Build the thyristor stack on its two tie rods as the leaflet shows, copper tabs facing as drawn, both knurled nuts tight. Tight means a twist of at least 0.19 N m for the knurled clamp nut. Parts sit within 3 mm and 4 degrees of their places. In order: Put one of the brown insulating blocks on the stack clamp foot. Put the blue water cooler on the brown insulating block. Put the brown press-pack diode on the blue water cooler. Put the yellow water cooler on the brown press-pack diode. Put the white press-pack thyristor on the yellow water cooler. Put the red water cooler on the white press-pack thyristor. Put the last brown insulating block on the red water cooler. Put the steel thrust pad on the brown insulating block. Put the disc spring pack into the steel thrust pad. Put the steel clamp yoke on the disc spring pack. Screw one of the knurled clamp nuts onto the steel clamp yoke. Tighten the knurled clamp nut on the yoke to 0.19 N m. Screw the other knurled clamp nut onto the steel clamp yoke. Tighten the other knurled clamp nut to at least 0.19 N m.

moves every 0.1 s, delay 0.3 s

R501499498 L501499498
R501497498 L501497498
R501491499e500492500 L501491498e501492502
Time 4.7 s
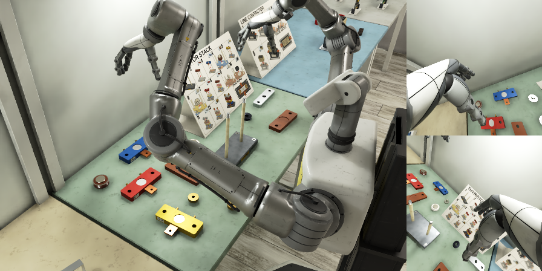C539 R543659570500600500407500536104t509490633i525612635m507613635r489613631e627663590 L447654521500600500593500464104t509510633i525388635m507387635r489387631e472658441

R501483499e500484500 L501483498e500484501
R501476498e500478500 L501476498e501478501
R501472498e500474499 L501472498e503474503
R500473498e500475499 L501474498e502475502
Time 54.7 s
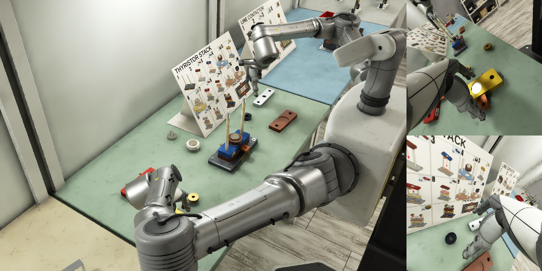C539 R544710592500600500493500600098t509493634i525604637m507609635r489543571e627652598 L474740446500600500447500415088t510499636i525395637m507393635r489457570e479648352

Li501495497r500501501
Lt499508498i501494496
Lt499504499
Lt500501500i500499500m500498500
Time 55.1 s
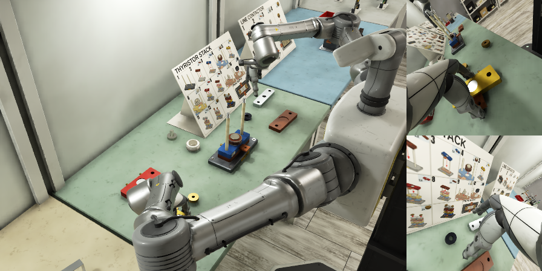C539 R544710592500600500493500600098t509493634i525604637m507609635r489543571e627652598 L474745446500600500447500415090t510501635i525395637m507396635r489456571e478651353

Lt501496500i500506501m500504500
Lt501495500i500511502m500505500
Li500508501
Lt501496500i500506500m500506500
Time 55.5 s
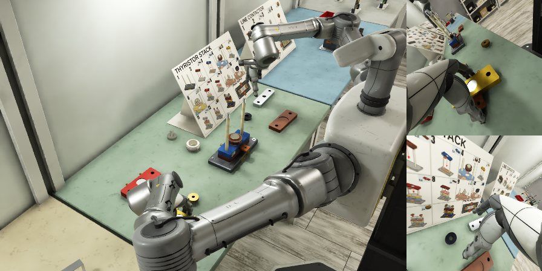C539 R544710592500600500493500600098t509493634i525604637m507609635r489543571e627652598 L474745446500600500447500415099t509507634i526390634m507393635r489457572e478651353

Lt501495500i500501500m500506500
Lt501494500
Lt500499500i500502500m500501500
Lt501482501i499512501m500509500r500500498
Lt502463498i499521500m500518499r500500497
Lt504449492i498527499m499526497r500500497
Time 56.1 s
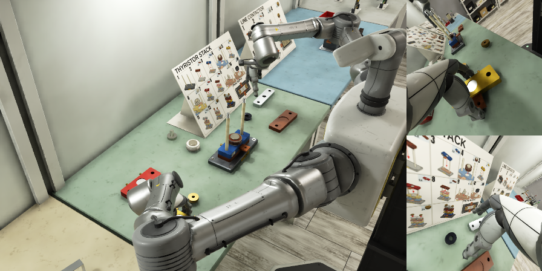C539 R544710592500600500493500600098t509493634i525604637m507609635r489543571e627652598 L474745446500600500447500415085t510500633i526398635m507398635r489457572e478651353

Lt503450492i498527499r500500497
Lt504449491i498528498m499525496r500500497
Lt504450491r500500497
Lt503450491r500500497
Lt503450491r500499497
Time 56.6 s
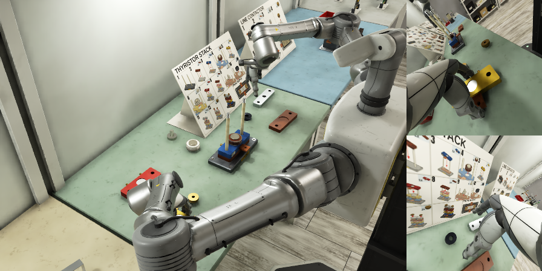C539 R544710592500600500493500600098t509493634i525604637m507609635r489543571e627652598 L474745446500600500447500415081t511498634i526400635m507400635r489457568e478651353

L500496500t503450491r500499497
L500491500t503450491r500499497
L501481500500502500500t503450491
L502470501501505500500t503450491r500499498e502486500
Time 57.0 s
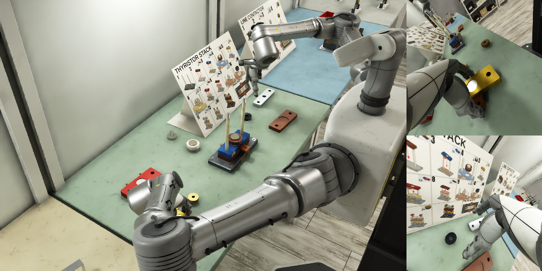C539 R544710592500600500493500600098t509493634i525604637m507609635r489543571e627652598 L474745446500600500447500415081t511498634i526400635m507400635r489457564e478651353

L503461503500510500500t503450491
L505455508500516500500t503450491r500498499
L508453514500520500500t503450491
L510453519500524499500t503450491
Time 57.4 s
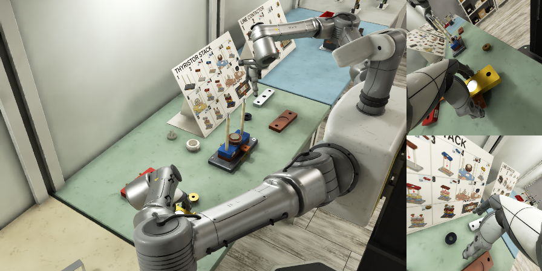C539 R544710592500600500493500600098t509493634i525604637m507609635r489543571e627652598 L474738446500600500444500417081t511498634i526400635m507400635r489455561e479648352

L513455524500525499500t503450491
L516458529500525499500t503450491e479496540
L518461533499525500500t503450491e478495547
L520464537499525500500t503450491e478497554
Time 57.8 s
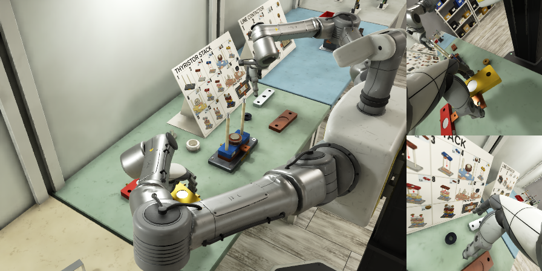C539 R544710592500600500493500600098t509493634i525604637m507609635r489543571e627652598 L477719451499600500423500437081t511498634i526400635m507400635r489454560e476644357

L522467540500524499500t503450491e480499559
L522470542500523499500t503450491e484497562
L523473543500522500500t503450491e488497566
L525476545500521500500t503450491e493497568
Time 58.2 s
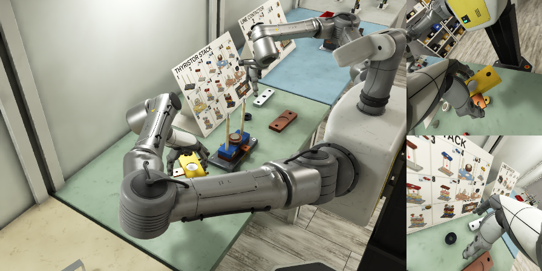C539 R544710592500600500493500600098t509493634i525604637m507609635r489543571e627652598 L484703465499600500405499470081t511498634i526400635m507400635r489453560e468642376

L526479546500520500500t503450491e498497568
L526480548500519500500t503450491e504496570
L526482548501518500500t503450491e510495571
L527485549501517500500t503450491e515498568
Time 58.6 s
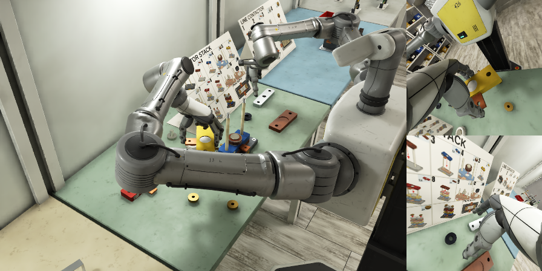C539 R544710592500600500493500600098t509493634i525604637m507609635r489543571e627652598 L493691484500600500400500504081t511498634i526400635m507400635r489453560e463640403

L527487550501517500500t503450491e521498569
L527489550501516500500t503450491e527498568
L526492547501514500500t503450491e531498563
L524495543501512500500t503450491e532501555
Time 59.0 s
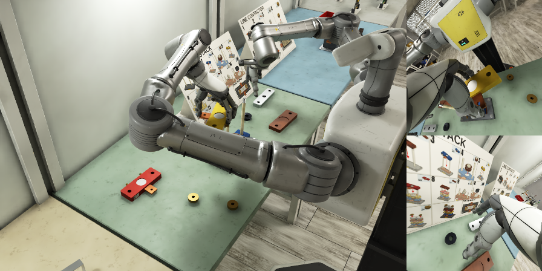C539 R544710593500600500493500600098t509493634i525604637m507609635r489543571e627652598 L505684506500600500405500532081t511498634i526400635m507400635r489453560e466638434

L519500533501509500500t503450491e528503544
L512507521501506501500t502450491
L505511510501503501500t502450491
L501512502t502450491
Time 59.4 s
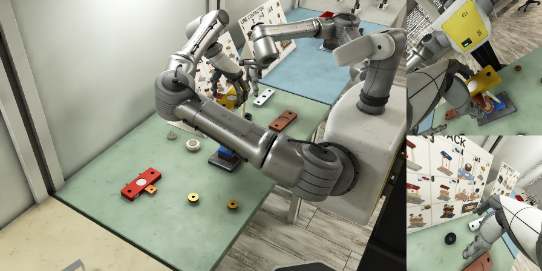C539 R545710593500600500493500600098t509493634i525604637m507609635r489543571e627652598 L516681528501600499415501552081t511498634i526400635m507400635r489453560e479637461

L500509498t502450491
L500503498t502450491
Lt502450491
Lt502450491
